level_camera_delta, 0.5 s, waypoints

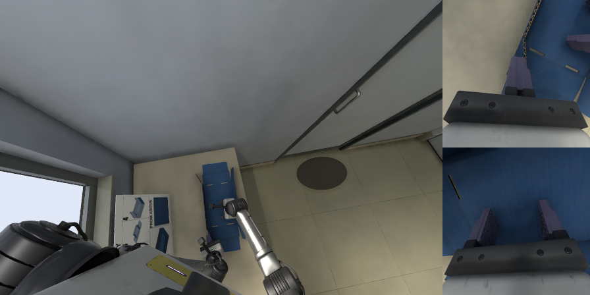R 12 976 13, -37 93 -4, -10 0 99, 64. L -59 939 -127, -24 79 57, 92 0 39, 0. Base. Head 23 69. Camera 997, 0 93 36, 100 0 0

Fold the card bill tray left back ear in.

R500509500500500500500 L519494565500500500501 B500500500
